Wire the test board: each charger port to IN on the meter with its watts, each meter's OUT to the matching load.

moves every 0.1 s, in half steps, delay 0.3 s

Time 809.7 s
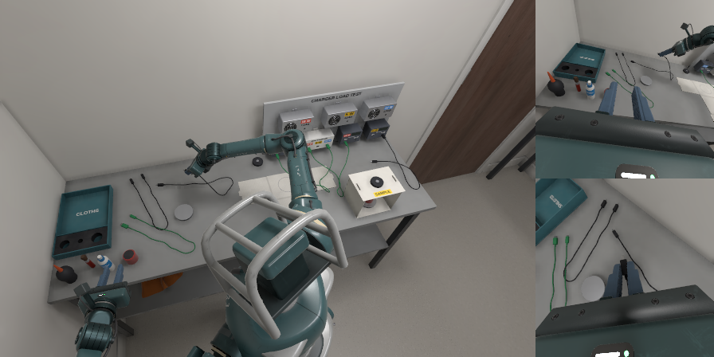C552 R425744454439576522533500594011e533683435 L393715334478538590597500524027e416683211

R586450525500522500500
R596470523500520500500
R602486524500520500500
R606494523500522498500
R608498523500522498500
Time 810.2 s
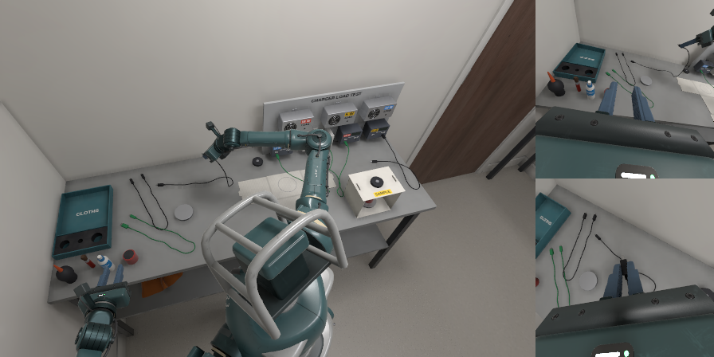C552 R447728460444576533551500586011e554686432 L393715334478538590597500524027e416683211

R612500522500522498500
R612500522500522500500e571564456
R612500522500522500500
R612502522500522500500
R612502522500522498500
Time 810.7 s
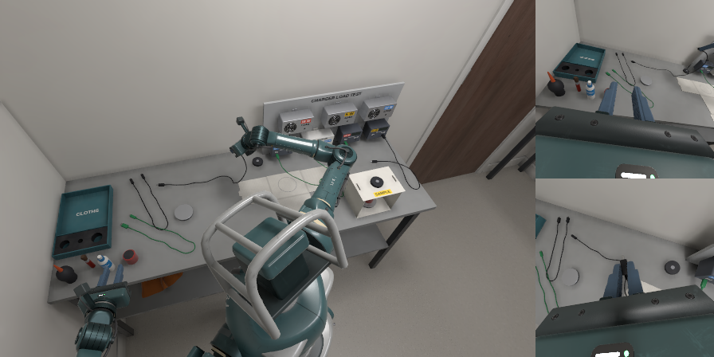C552 R476727467452577543567500574011e575699424 L393715334478538590597500524027e416684211

R608502525500522498500
R605502531500522498500e531542458
R603502540500522498500e524536463
R602502544500522500500e518526468
R601502548500522500500e519520470
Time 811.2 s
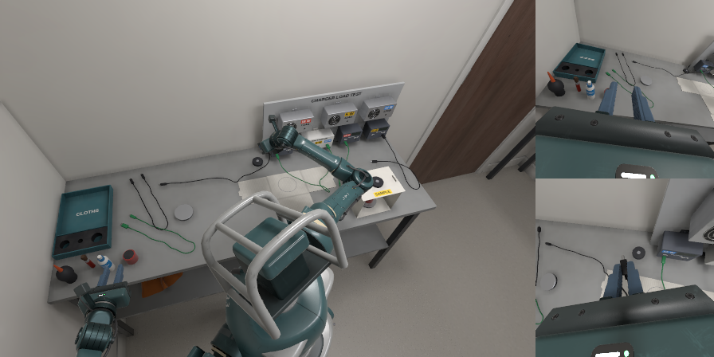C552 R505727473462577552581500559011e588714411 L393715334478538590597500524027e416684211

R603502550500522500500e512516477
R601502550500524500500e511510482
R597504549502522500500e508506486
R588506547502520498500e505502493
R567512541500516498500e502502498
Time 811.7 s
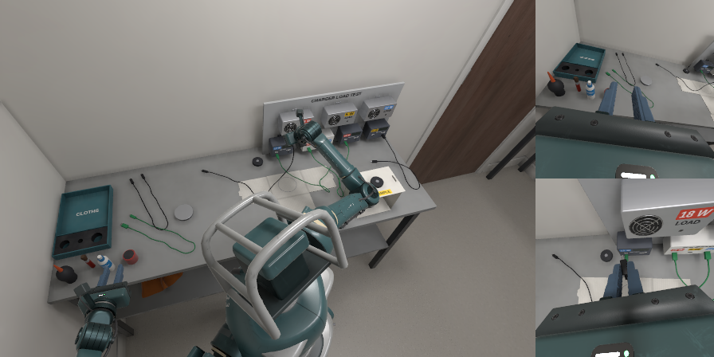C552 R532727486473577558591501542011e592719404 L393715334478538590597500524027e416684211

R543516533500510500500
R520514523
R506510513
R499506504
hold
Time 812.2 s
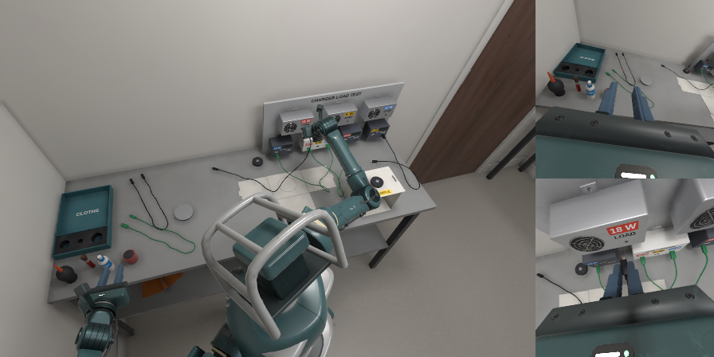C552 R550730496481577561596501529011e593719403 L393715334477538590597500524027e416684211

R498500500500502500500
hold
hold
hold
hold
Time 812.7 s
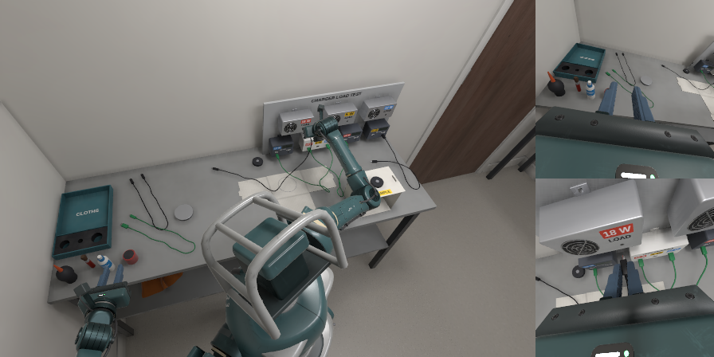C552 R550731498482577562596500528011e592719403 L393715334477538590597500524027e416684211

hold
R498500498
hold
hold
hold
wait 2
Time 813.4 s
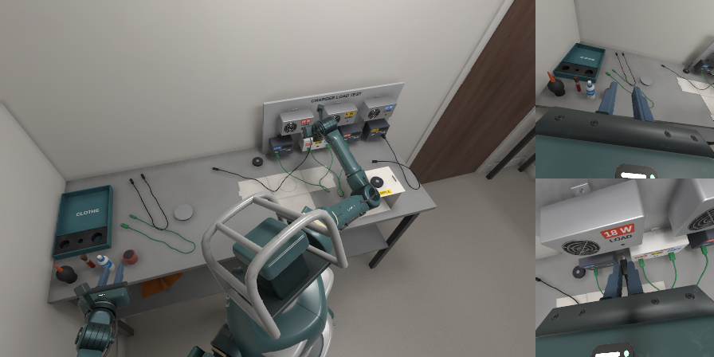C552 R550731497482577562596500528011e592719403 L393715334477538590597500524027e416684211

hold
hold
R499506508
R499510516
R498512523
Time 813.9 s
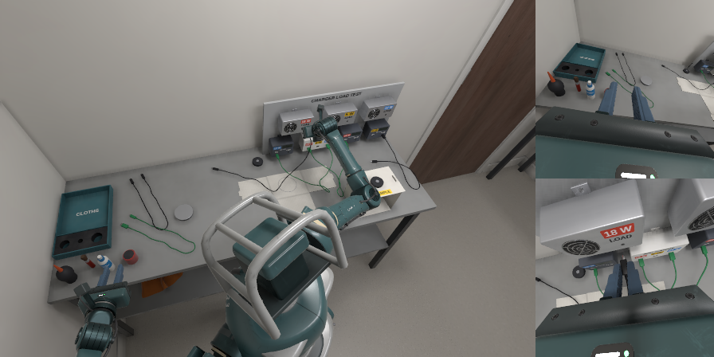C552 R550731497482577562596500528011e592719403 L393715334477538590597500524027e416684211

R498510523
R496508521
R495502517
R495500515502498500500
R496500513
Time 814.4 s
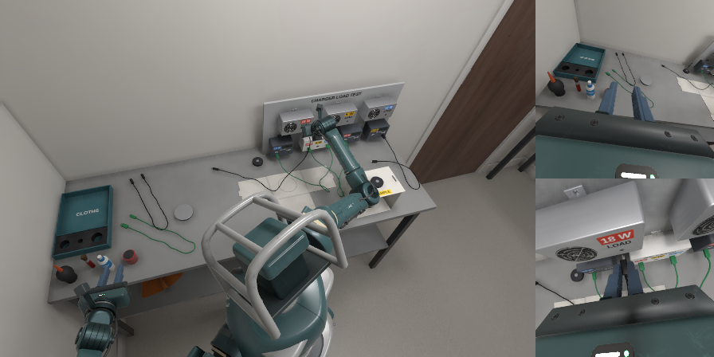C552 R549734502482577561596500528011e591717406 L393715334477538590597500524027e416684211

R498500509500500500500
R499500506
hold
hold
hold
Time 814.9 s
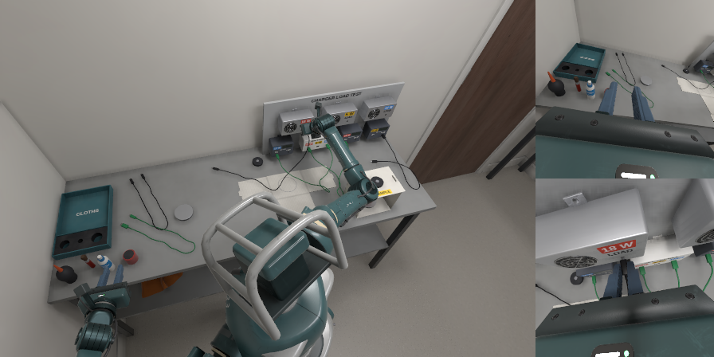C552 R548734505482577561596500528011e590716408 L393715334477538590597500524027e416684211

hold
hold
hold
hold
hold
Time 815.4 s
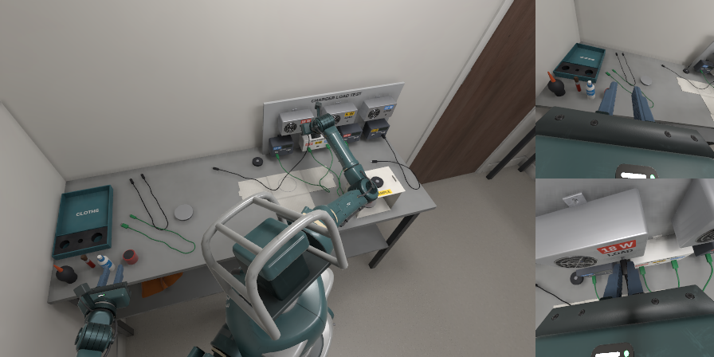C552 R548734505482577561596500528011e590716408 L393715334477538590597500524027e416684211

hold
hold
hold
hold
hold
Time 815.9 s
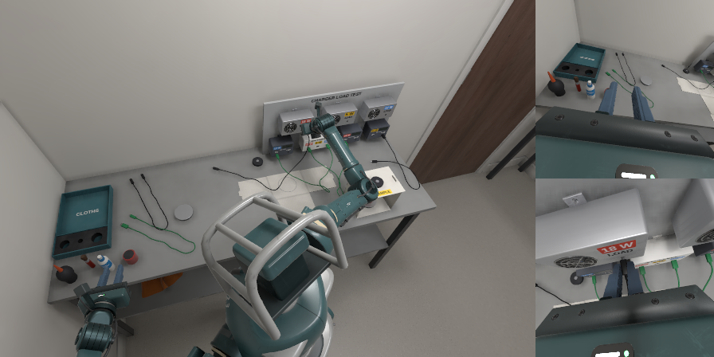C552 R548734505482577561596500528011e590716408 L393715334477538590597500524027e416684211

hold
hold
hold
hold
hold
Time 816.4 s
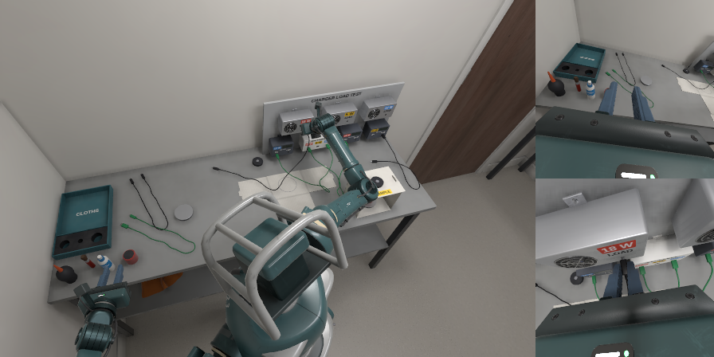C552 R548734505482577561596500528011e590716408 L393715334477538590597500524027e416684211

hold
hold
R498500513
R495500519e490498512
R495502525e487496517
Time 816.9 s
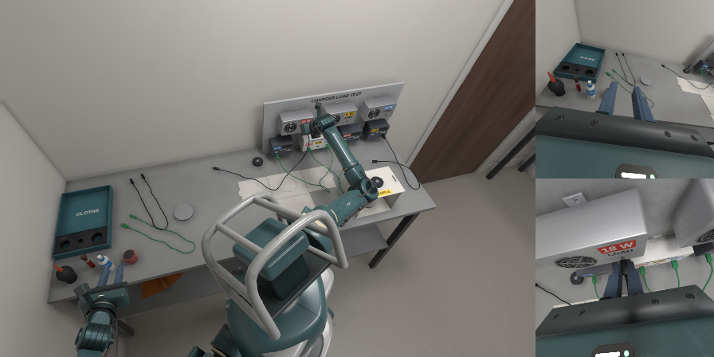C552 R548734505482577561596500528011e590716408 L393715334477538590597500524027e416684211

R493502530
R495502525
hold
R499500514
R501500506506500501510
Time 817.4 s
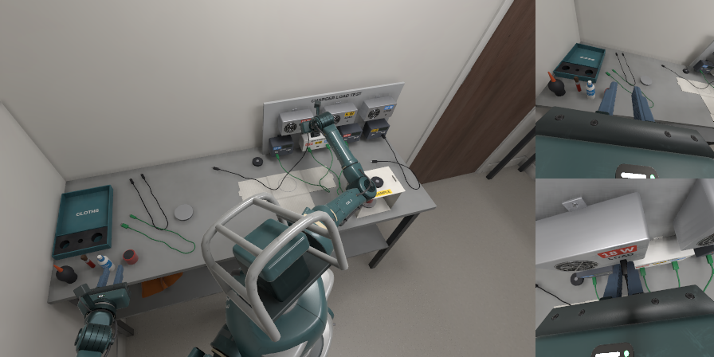C552 R548734506482578560596501528011e588715410 L393715333478537590597500524027e416684211

R501500504506500501508
hold
R502498498
R502498498
R504496489
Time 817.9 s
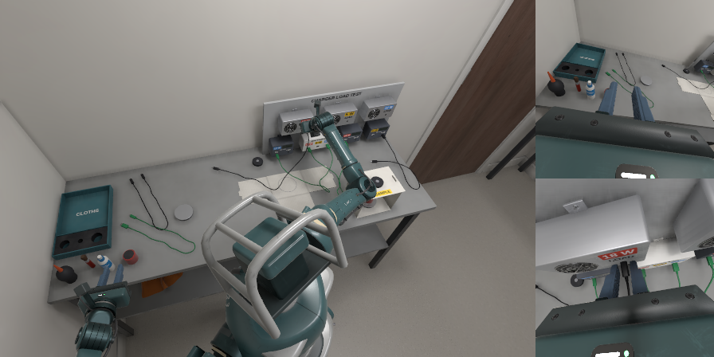C552 R548734507481577561596500529019e589716409 L393715334477538590597500524027e416684211

R506492477
R509488470
R507488472
R505494485
hold
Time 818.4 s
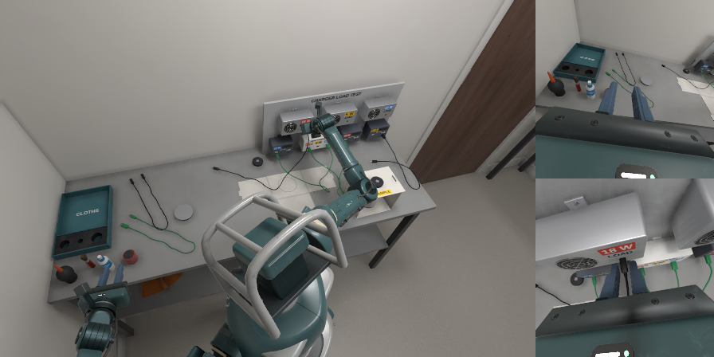C552 R549733503482576562596500528019e591717406 L393715334477538590597500524027e416684211

R500500500
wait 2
R496494499
R489488496500498500500e493502507
R470480489500492500500
R446474484500486500503
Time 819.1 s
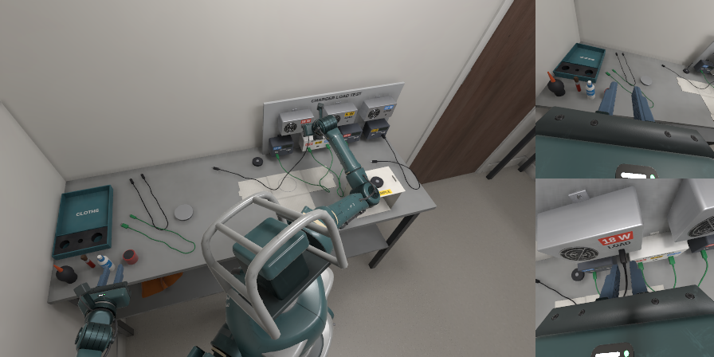C552 R550732500482576562596500528019e592718405 L393715334477538590597500524027e416684211

R420470476500480500500
R403474469500476500500e484482525
R396478466498474498500e481482528
R396482466498474500500e479480528
R395488469500474500500e479476528
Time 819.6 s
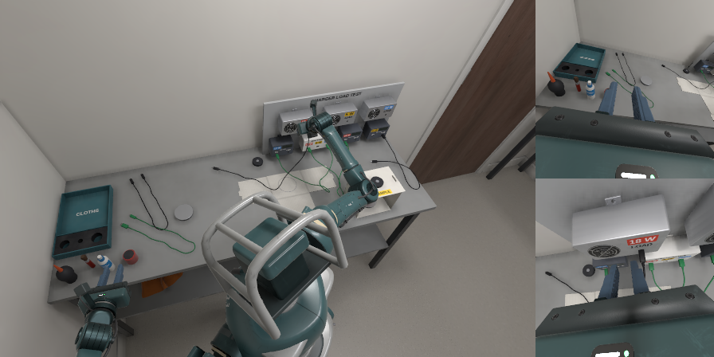C552 R536725496475576559592500539022e589715409 L393715334477538590597500524027e416684211

R395494469500472500503e479470528
R393498469500472500500e473468531
R391500469500474502500e469466532
R393504471500474502500
R400512474500472500500
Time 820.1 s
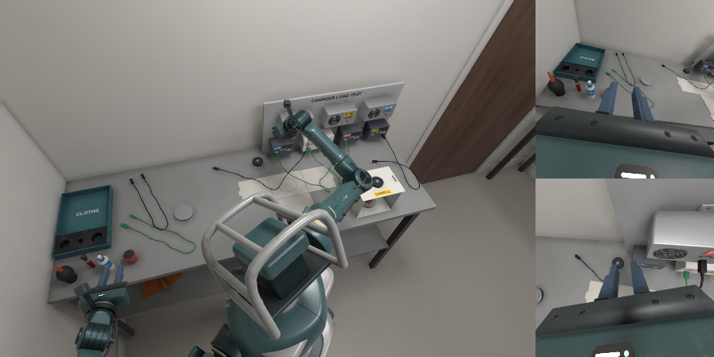C552 R508722487462577551580500561025e583708417 L393715334477538590597500524027e416684211

R411530482500474500500
R421550492500474500500
R431570501500474500500
R436584506500474500500
R441590509500474502500
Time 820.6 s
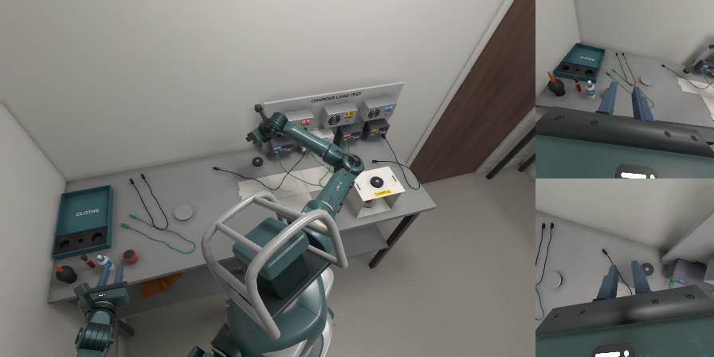C552 R482726480450577541563500578025e573698425 L393715334477538590597500524027e416684211

R441590509500474502500
R441592509500474500500
R439592509500474500500
R443588509500474500500
R449578508500478502500
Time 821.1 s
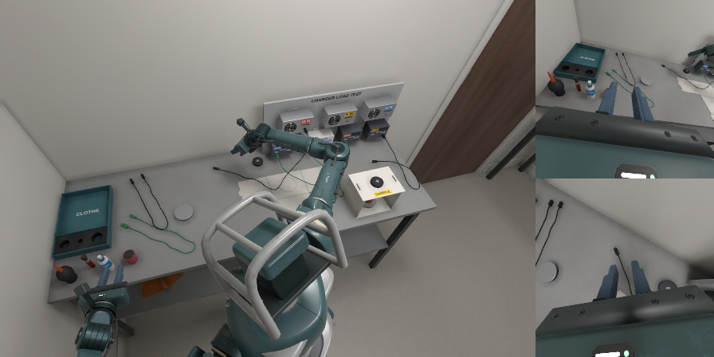C552 R465749482442577527543500590025e558692432 L393715334477538590597500524027e416684211

R462558505500484502500
R476536502500490500500
R488516502
hold
hold
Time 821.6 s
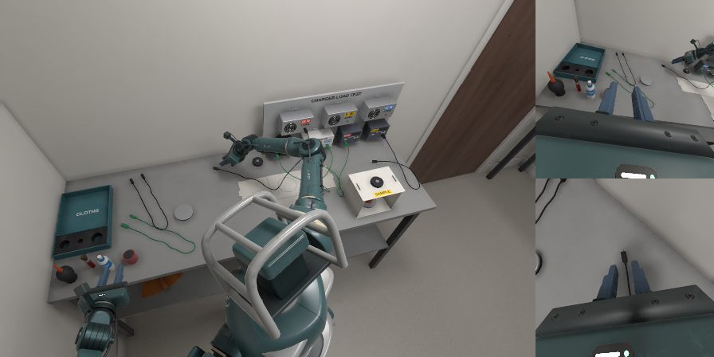C552 R452768483438577516525500597025e541697435 L393715334477538590597500524027e416684211

hold
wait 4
R492508501
R484518503
R474530505
R469538506500502500500
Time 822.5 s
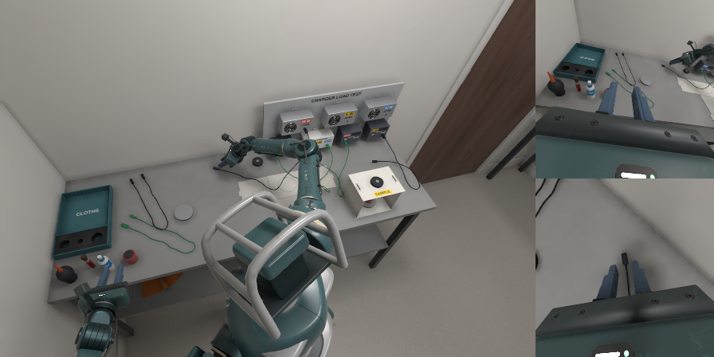C552 R450770484438577515524500597025e540697435 L393715334477538590597500524027e416684211

R472536505
R484530503
R494522501
R498518500
R500514500
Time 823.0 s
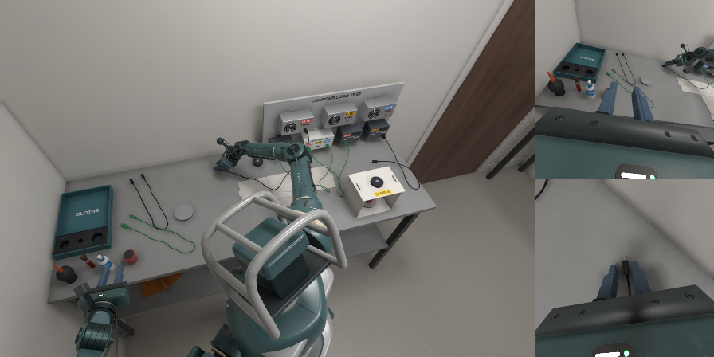C552 R444778485438577516525500597025e531703435 L393715334477538590597500524027e416684211

R500510500
R500506500
hold
hold
R500506500500500500475
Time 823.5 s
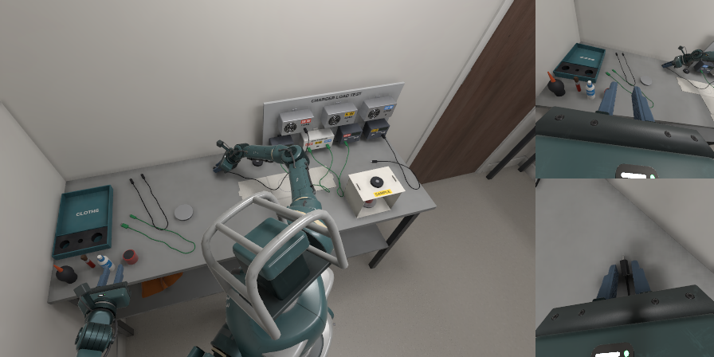C552 R444781485438576516525500597025e530705435 L393715334477538590597500524027e416684211

hold
hold
hold
hold
hold
hold
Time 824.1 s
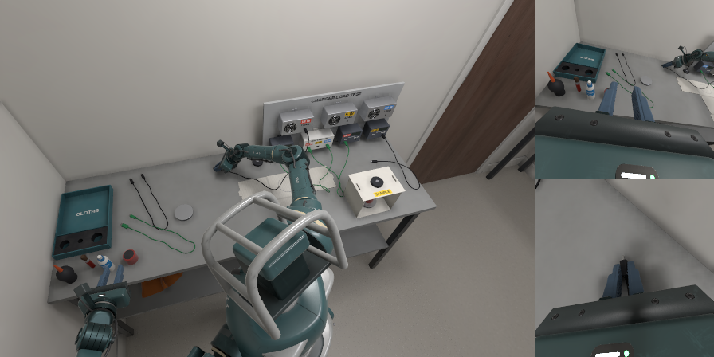C552 R444781485437576516525500597012e530705435 L393715334477538590597500524027e416684211

hold
R502498498
R503488495
R504468491500502500500
R506448487502506500500
R506430479500512500500
R503420471500518498500e538444499
R500414465500522498500e544460496
R499410462500526500500e546474494
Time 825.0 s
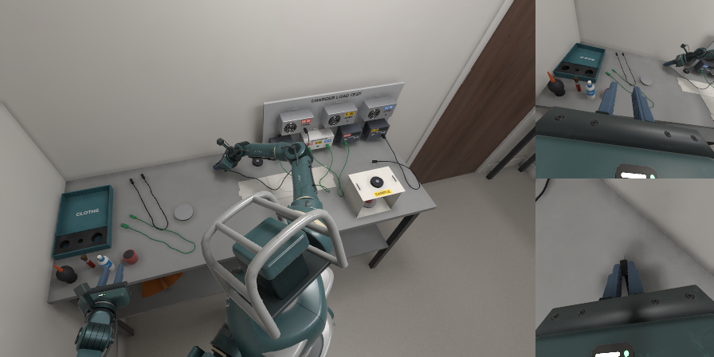C552 R445773483438576518528500596012e536696436 L393715334477538590597500524027e416684211

R499406464500528500500e536482495
R497404464500528500500e522480496
R493406463500528500500e509474496
R490410459500528500500e497472496
R484410458500528500500e483466497
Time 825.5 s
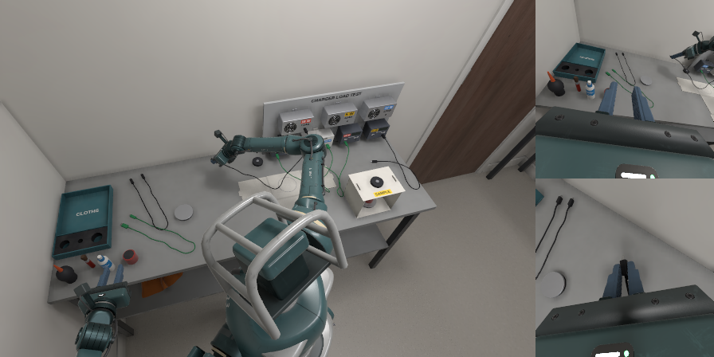C552 R445749473444577531548500588012e546688434 L393715334477538590597500524027e416683211

R482412457500528500500
R480412457500528500500
R480414457500526500500
R481422461500524500500
R484432466500520500500
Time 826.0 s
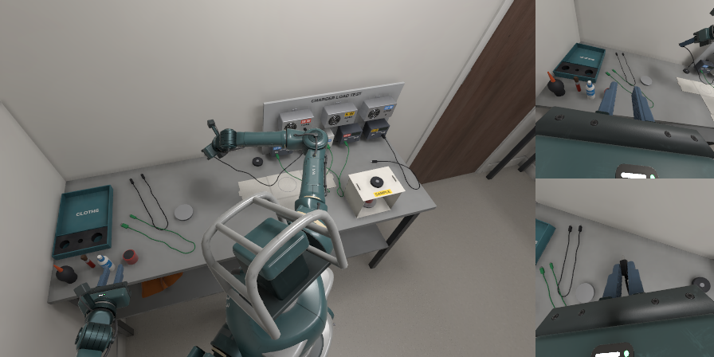C552 R442725461453577544568500573012e541680434 L393715334478538590597500524027e416684211

R487452476500514500500
R493472485500508500500
R497488494
R498496498
hold
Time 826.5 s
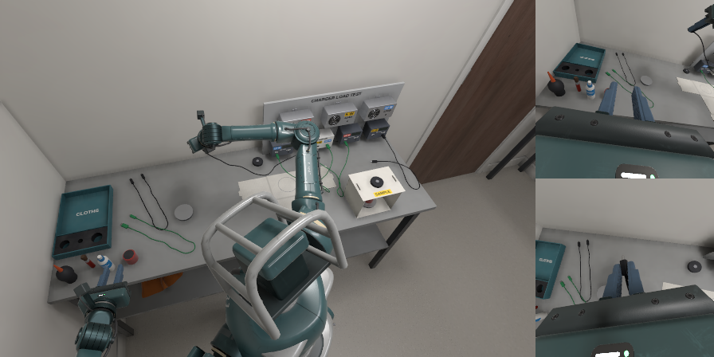C552 R438708453462577552580500560012e533672432 L393715334477538590597500524027e416684211

hold
hold
hold
hold
R500500500500502500500 B499499500
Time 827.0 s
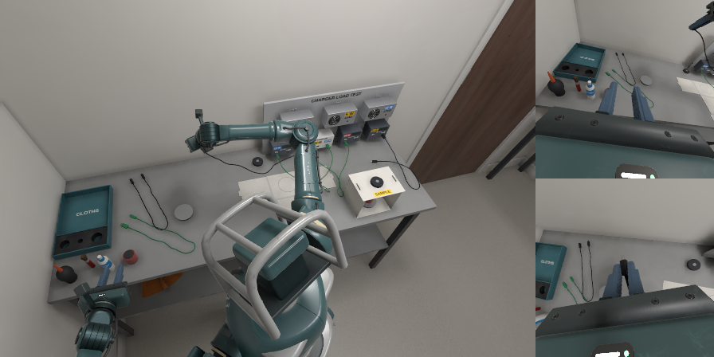C552 R437707452462577552580500559012e532671432 L393715334477538590597500524027e416684211

B497496499
B493492496
B489486493
B485481491
B481476490
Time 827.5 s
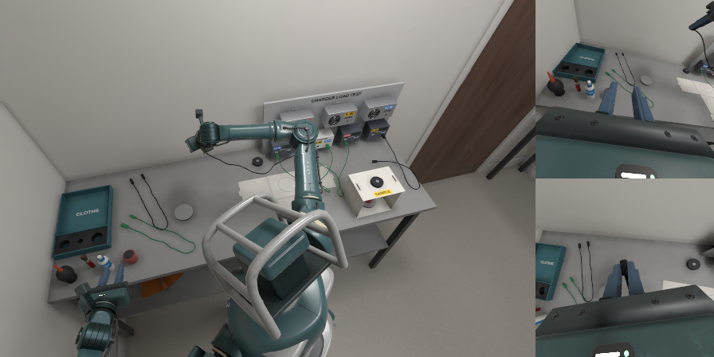C552 R439707453463577552581499558012e534671432 L394715335478538590597500524027e418684212

B478473488
R502500500 B475470486
B473467485
B472464484
B471463484
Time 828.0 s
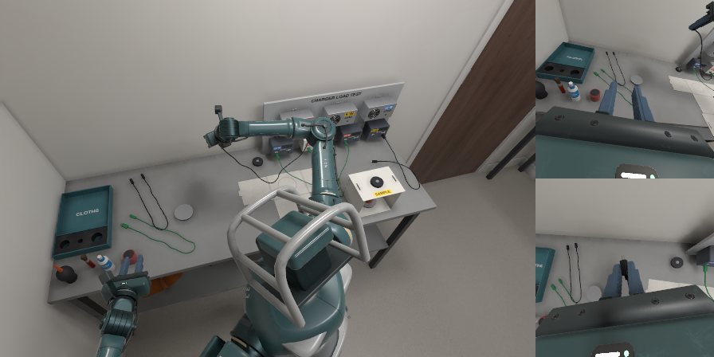C552 R459707461465577554583499555012e555671437 L409715345481538591598500520027e430684222

B470463484
B470464484
B471465484
B473467484
B475469486
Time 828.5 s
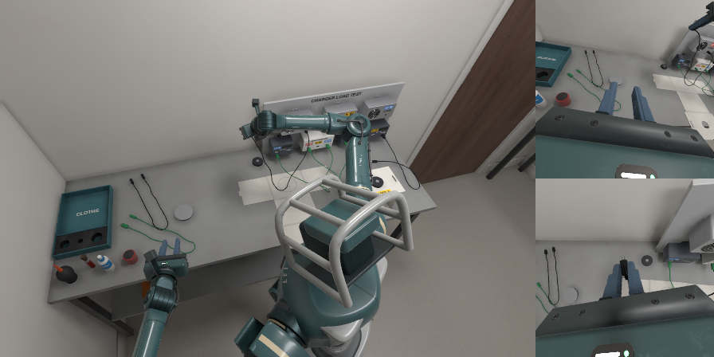C552 R492707472468577556586500550012e587671443 L435715359486538592599500515027e448684235

B478472488
B481476489
B484481491
B488486493
B493491496
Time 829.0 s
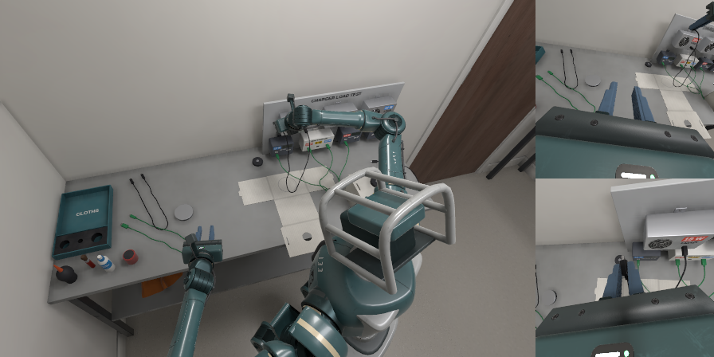C552 R521707480471577557589500546012e613671446 L459715370491538592600500510027e464684246

B497496498
B498497499
B497494498
B494489496
B491484494
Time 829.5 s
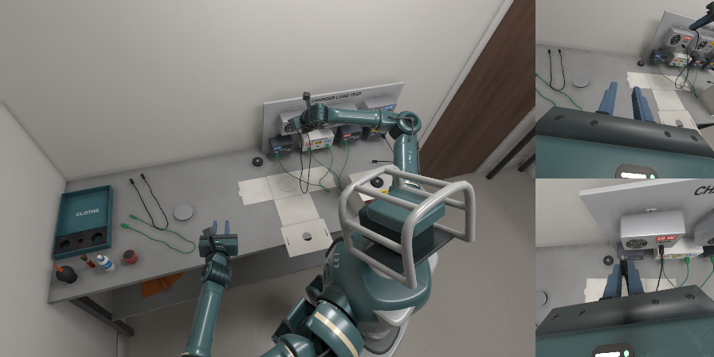C552 R531707483472577558590500544012e621671446 L467715374493538592600500508027e469684249

B489479492
B487475490
B484471489
B482469488
B481466487
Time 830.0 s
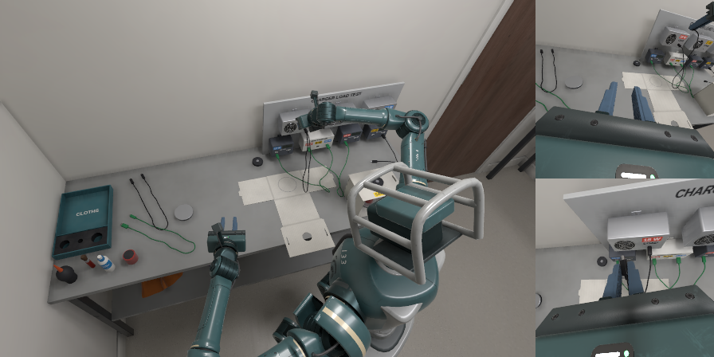C552 R542707487473577558591499542012e633671449 L476715379495538593600500506027e477684255

B481464486
B480463486
B479463485
B479463485
B479463485
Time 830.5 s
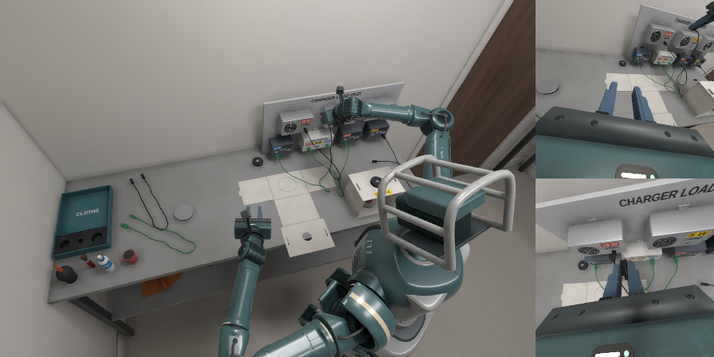C552 R569707496476577560593500538012e659671454 L498715391499538593600500501027e493684267

B480464486
B481466487
B483469488
B485472489
B487475490
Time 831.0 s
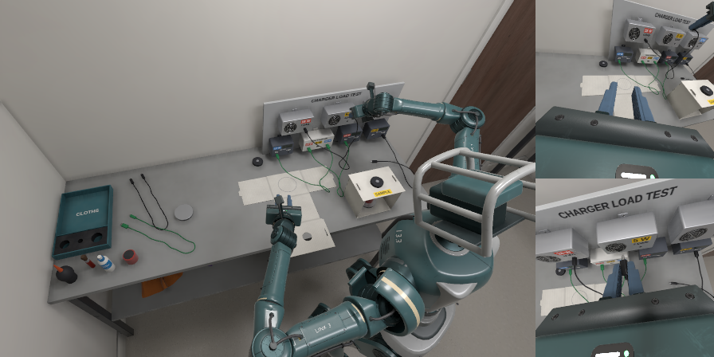C552 R600707504479577561594500533012e687671457 L523715403504538593600500495027e511684280

B489479492
B491483494
B493488495
B496493497
hold
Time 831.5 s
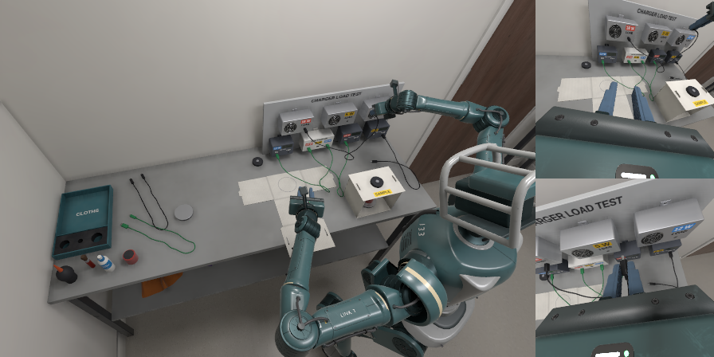C552 R621707508481577561596500529012e705671458 L540715411508538592600500492027e523684287

hold
hold
hold
hold
hold
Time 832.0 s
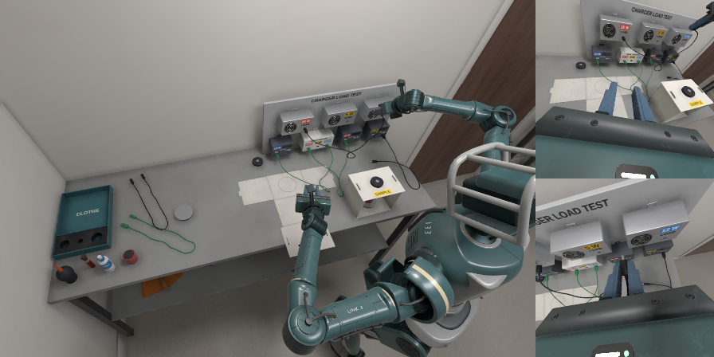C552 R624707509482577562596500529012e707671458 L543715412508538592600500491027e525684288

R498512502
R499528504
R499556508
R498576513
R497592515
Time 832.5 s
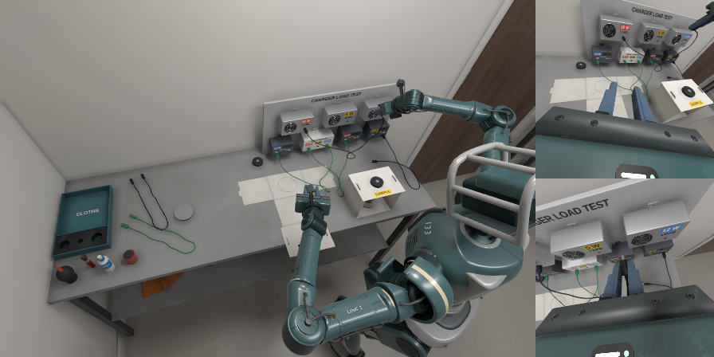C552 R624709509482577562596499529012e707672459 L544715412508538592600500491027e525684288

R495598515e490526510
R495602515
R495602515
R497602517
R497600517
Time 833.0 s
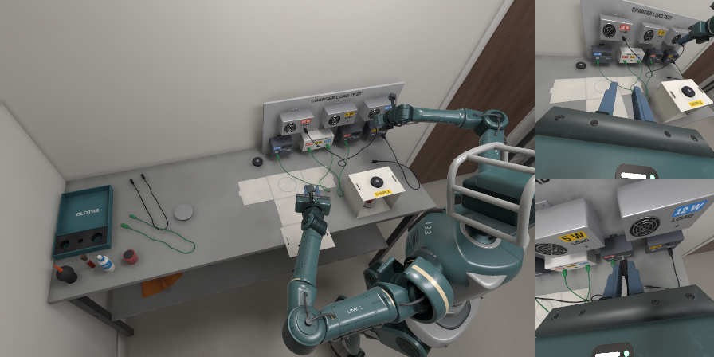C552 R624731513482577562596499528012e705680461 L544715412508538592600500491027e525684288

R497598517e474534511
R495592517e471532509
R495574517e473526507
R495556515e480520504
R496532513500500502500
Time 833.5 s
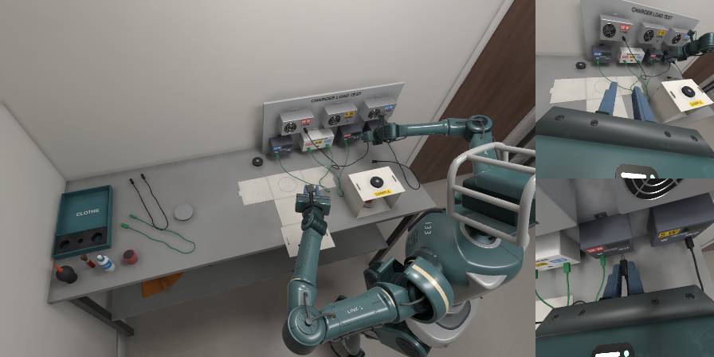C552 R623758518482577562596499528012e698689464 L544715412508538592600500491027e525684288

R498518509
R499506504
hold
hold
hold
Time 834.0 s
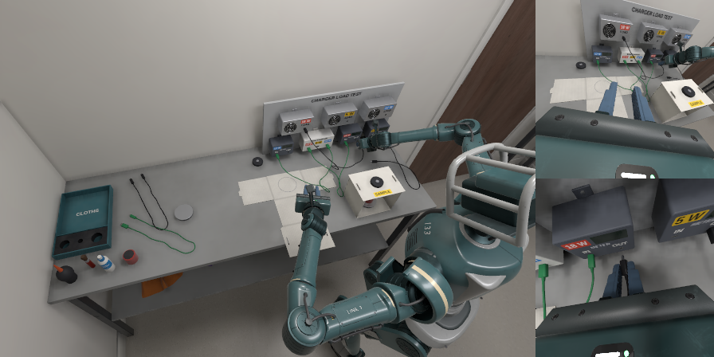C552 R622769521482577562596500528012e695693465 L544715412508538592600500491027e525684288

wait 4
R498504509
R497506515
R495506517
R495502517
R497500515
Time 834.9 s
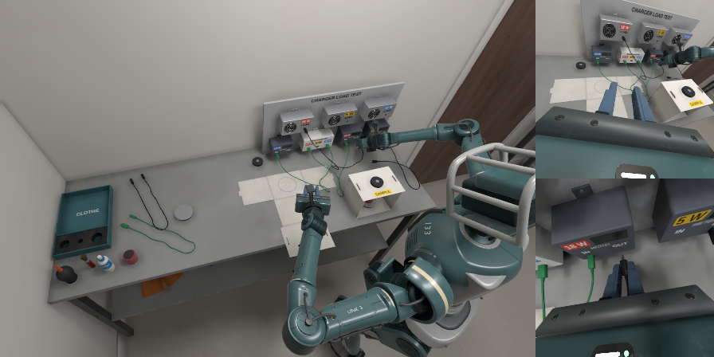C552 R621769522482577562596500528012e694693465 L544715412508538592600500491027e525684288

R496500513
R498500509
hold
hold
R498500511
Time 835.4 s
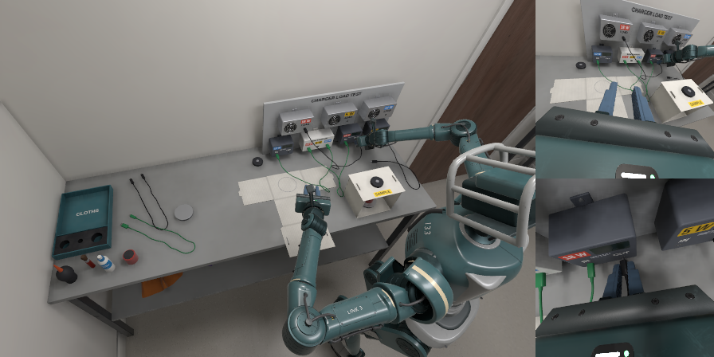C552 R620769526482577561596500528012e692694465 L544715412508538592600500491027e525684288

R495500517
R494500521
R493498526
R493498526
R493498530
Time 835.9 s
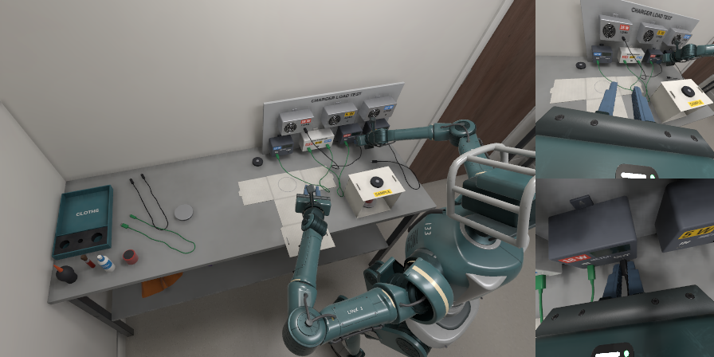C552 R620769527482577561596500528012e691694465 L544715412508538592600500491027e525684288

R493498528
R495498525
R497498517
R498500509507500503510
R497500507507500503508
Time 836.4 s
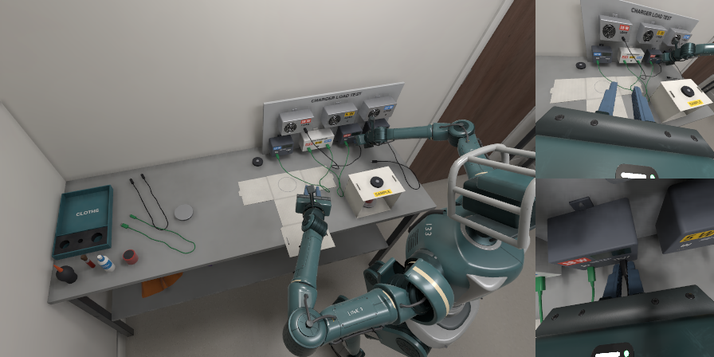C552 R620770527483578560596500529012e690694466 L544715412508537592600500491027e525684288

hold
hold
R502498498500500500500
R506496487
R508490478
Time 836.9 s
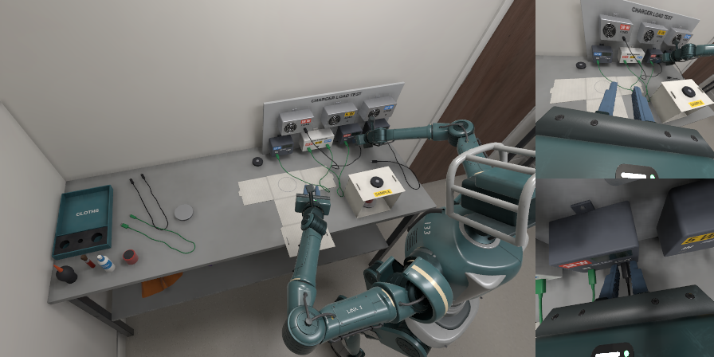C552 R619770528481576562596500528020e690695466 L543715412508538592600500491027e525684288

R509486472e518488499
R507488474e516484497
R505494483
hold
hold
